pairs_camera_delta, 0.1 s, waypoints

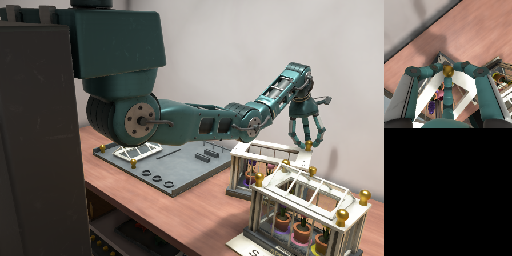R 382 47 1040, 22 96 18, -31 25 -92, 26, tips 0 -21 152, 19 11 153, -18 10 153. Base. Camera 573, 2 -94 -34

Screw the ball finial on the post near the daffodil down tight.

position x=+1 y=+1 z=-1 rotation rx=+0.9 ry=-35.9 rz=-12.8 grip=+1 thumb thumb_x=+0 thumb_y=-2 thumb_z=+0 index index_x=+1 index_y=+0 index_z=+0 middle middle_x=-1 middle_y=+1 middle_z=+0 | base forward=+0 left=+0 turn_left=+0.0
